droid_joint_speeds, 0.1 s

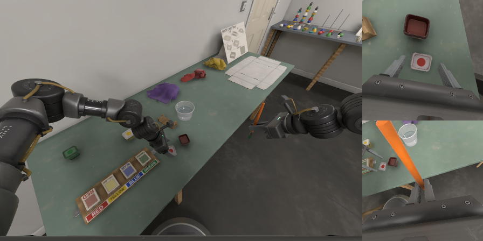R joints 64 72 -61 131 -57 -14 100, 490 -303 199, 51 43 -74, 64 -77 0, 10. L joints 86 24 -113 107 -42 -14 -86, 486 58 42, 12 -40 -91, -95 -31 1, 84. Torso joints 767. Base. Head 0 48. Camera 129 0 641, 67 0 -74, 0 -100 0

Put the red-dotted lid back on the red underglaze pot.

[0.00, 0.00, 0.00, -0.01, 0.00, 0.00, -0.01, 1.00, -0.15, -0.07, -0.03, -0.18, 0.09, -0.03, -0.13, 0.24, 0.000, 0.000, 0.000, 0.00, 0.00, 0.00]
